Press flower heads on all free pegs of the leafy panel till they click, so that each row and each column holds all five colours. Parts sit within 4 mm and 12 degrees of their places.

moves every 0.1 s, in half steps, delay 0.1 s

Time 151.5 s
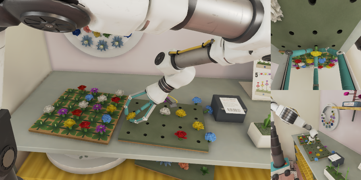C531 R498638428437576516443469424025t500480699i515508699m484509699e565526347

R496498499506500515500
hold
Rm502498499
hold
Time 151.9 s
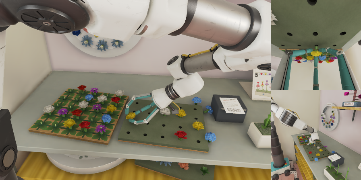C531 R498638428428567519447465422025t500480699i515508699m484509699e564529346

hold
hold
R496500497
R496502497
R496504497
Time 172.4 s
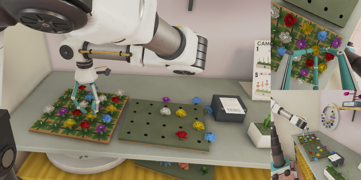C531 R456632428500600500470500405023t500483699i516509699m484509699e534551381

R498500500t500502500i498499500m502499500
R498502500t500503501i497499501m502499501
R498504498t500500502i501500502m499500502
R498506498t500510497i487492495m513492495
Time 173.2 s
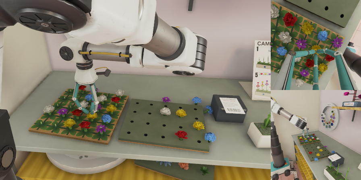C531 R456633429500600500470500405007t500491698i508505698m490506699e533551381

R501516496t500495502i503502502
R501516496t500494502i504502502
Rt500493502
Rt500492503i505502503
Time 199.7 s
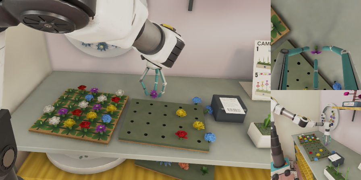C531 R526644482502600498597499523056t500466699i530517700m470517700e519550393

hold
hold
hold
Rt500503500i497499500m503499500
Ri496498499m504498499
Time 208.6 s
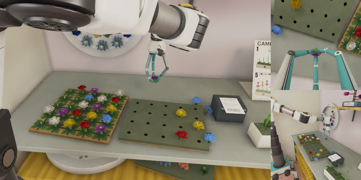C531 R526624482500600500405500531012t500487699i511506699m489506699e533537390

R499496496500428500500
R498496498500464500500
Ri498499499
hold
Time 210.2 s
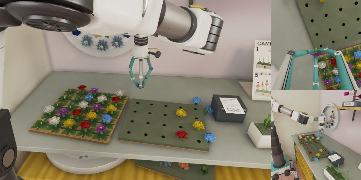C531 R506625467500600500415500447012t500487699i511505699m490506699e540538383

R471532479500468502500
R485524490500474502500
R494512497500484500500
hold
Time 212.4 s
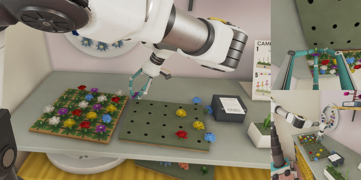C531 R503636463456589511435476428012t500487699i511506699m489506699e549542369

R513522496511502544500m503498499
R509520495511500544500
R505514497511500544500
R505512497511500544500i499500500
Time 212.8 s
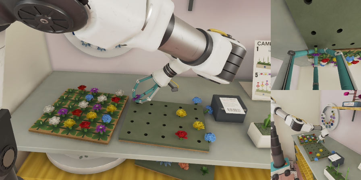C531 R504639463431570517444463426012t500487699i511506699m490506699e547549366

R503508496512502540500
R501504496508502528500
hold
R497496495501500504500
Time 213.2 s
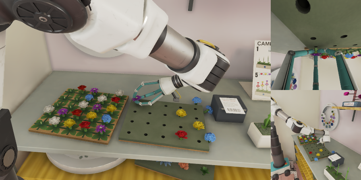C531 R504640463419555521451456425012t500487699i511506699m490506699e541555369

hold
hold
hold
Ri499499500
hold
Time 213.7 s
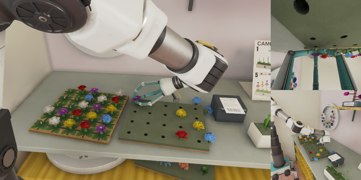C531 R504640463418554521451456425012t500487699i511506699m490506699e540555369

hold
R498498498
R496502497i498500499
R494502497
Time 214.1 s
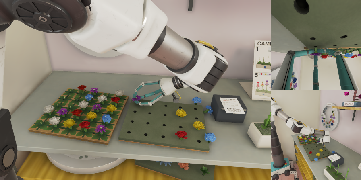C531 R504640463419554521451456425012t500487699i511505699m490506699e540555369

R492502499
R492500499
hold
R492498499
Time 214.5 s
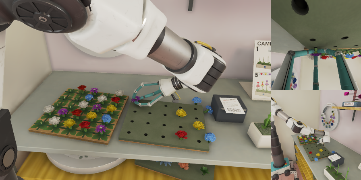C531 R503641463418554521451456425012t500487699i511505699m490506699e540556370

hold
R494500497
R496500497
R499502496
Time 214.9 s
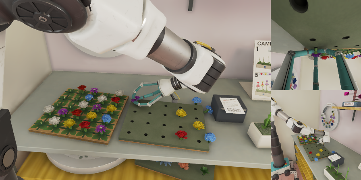C531 R503641463419554521451456425011t500488699i511505699m490506699e539556370

R501500496
hold
R500498498
hold
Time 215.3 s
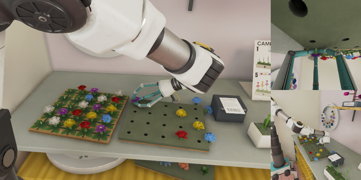C531 R503642463419554521451456425011t500488699i511505699m490505699e539556370

R498496498
hold
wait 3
R497496495
hold
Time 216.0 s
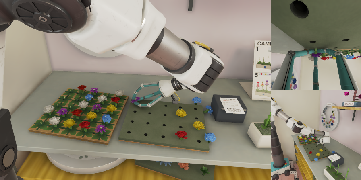C531 R503642463419554521451456425011t500488699i511505699m490505699e539556370

hold
hold
Ri499500500m502499499
Ri499500500m501500500
R496494497t500499500i501500500m499500500
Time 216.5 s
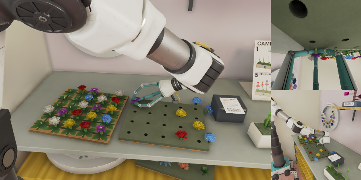C531 R503642463419554521451456425011t500488699i511505699m490505699e539556370

Rt500498500i501501500m499501500
Ri502501500m499501500
Ri501501500
Rm498501500
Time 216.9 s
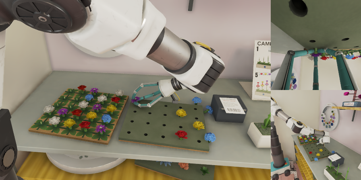C531 R503642463419554521451456424014t500486699i512506699m489506699e539556370

Rt500499500i501501500
hold
Rt500498500i502502500m498501500
Rt500497500i502502500m498501500
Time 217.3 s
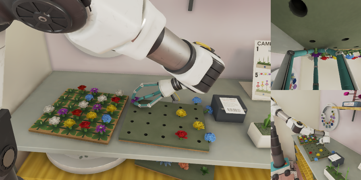C531 R503642463419554521451456425017t500485699i513507699m487507699e539556370

R498494498m498501500
R498492498t500494501i504502501m496502500
R498490498t500496501i502501500m498501500
R498490498t500493500i506503500m494503500
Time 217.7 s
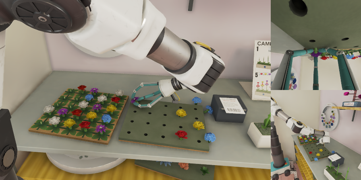C531 R503642463419554521451456425023t500482699i515509699m484509699e539556370

R497490495t500498500i502501500m499501500
R496490497t500495500i506503500m495503500
Rt500499500i502501500m498501500
R498492498t500493500i506504500m493504500
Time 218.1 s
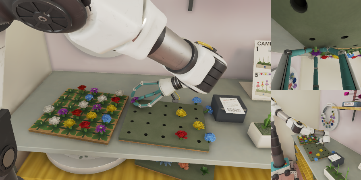C531 R503640463419554521451456425034t500476699i520511699m480511699e540556369

R498492498t500499500i501501500m499501500
R499490496t500494500i505503500m495503500
R497490495t500499500i501501500m499501500
R496490497t500493500i506504500m494504500
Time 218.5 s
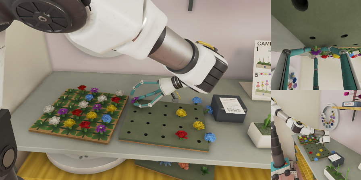C531 R503640463419554521451456425044t500472699i524514699m476514699e541555369

R496492497t500499500i501501500m499501500
R498492498t500494500i506503500m495503500
R498492498t500491500i508505500m492505500
hold
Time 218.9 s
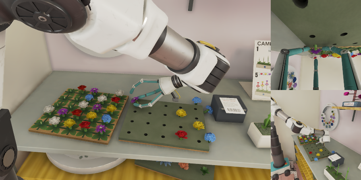C531 R503639463419554521451456424054t500467699i529517699m471517699e541555368

R496494497m495503500
hold
Ri501500500
hold
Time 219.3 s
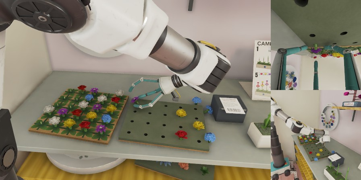C531 R503638463419554521451456425071t500458699i536521699m464521699e541555368

hold
R496492497500496488500e512484504
R494488499498492473500
R494480501496490459500
R492476501495488455500
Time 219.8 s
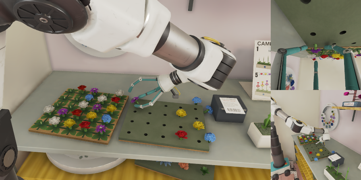C531 R503638462426565517449462423072t500458699i537521699m464521699e546550367

R492474501495488455500
R492472501495488455500
R492472501495488455500
R492470501495488455500
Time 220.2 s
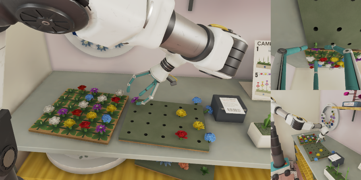C531 R503635462443581511446473421072t500458699i537521699m464521699e549545367

R492472501495488455500
R494474499495490453500
R492476499495488453500e486478534
R492480499495488455500e481480540
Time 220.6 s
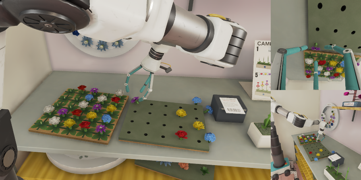C531 R504632462468594505445486417072t500458699i537521699m464521699e549540371

R492484501495488455500
R492490499495488455500
R492492499496492465500
hold
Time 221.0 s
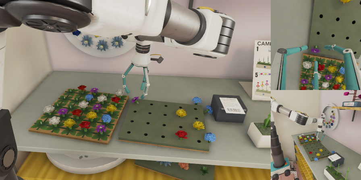C531 R505630462497600500450499413072t500458699i537521699m464521699e544537380

hold
R498498498
hold
hold
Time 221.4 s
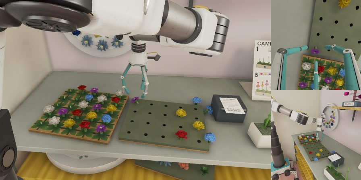C531 R505630462500600500450499413072t500458699i537521699m464521699e543537380

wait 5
R498498498
hold
hold
R496498499500502500500t500501500i499499500m501499500
R492500499500506500500t500507500i494497500m506496500
R488502500500508500500t500512500i490494500m510494500
R484504501500510498500t500512500i490494500m510494500
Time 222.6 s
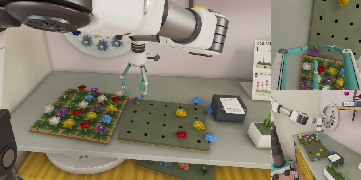C531 R504630462499600500448499414063t500462699i533519699m467519700e543537381

R481506503500510498500t500512500i490494500m510494500
R479508503500510500500t500512500i490494500m510494500
R482510501500510500500t500512500i490494500m510494500
R484512501500510500500t500506500i490494500m510494500
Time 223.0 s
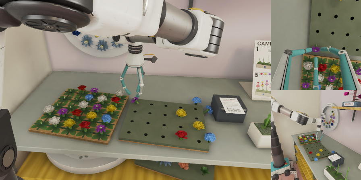C531 R502632463500600499443499418032t500479699i520511699m480511700e541539382

R486516502500510500500t500505500i496498500m505497500
R490518500500510500500t500501500m501500500
R494516499502510500500t500507498i493496497m507496497
R498512498502508500500t500502500i498499500m501499500
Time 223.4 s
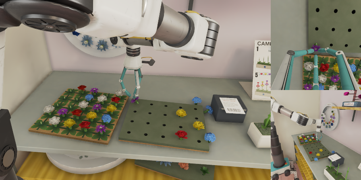C531 R500635463499600499438499421018t500485699i514508699m487508700e539541383

R498508498500508500500t500504499i495497498m505497498
R500506498500508500500t500508497i490494496m511494496
R500502498t500498501i501501501m498501501
R505498497500504498500
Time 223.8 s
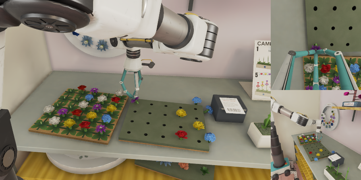C531 R500637463499600500434499425001t500492697i506503697m495503697e538542383

R507496497
R507498497
R507500497500500500500
R509498495
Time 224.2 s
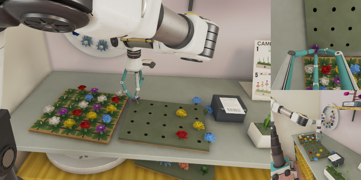C531 R501637463500600500433500425013t500487700i511507699m489506699e538542382

R509496495
R507496495
R507498497
R507498497
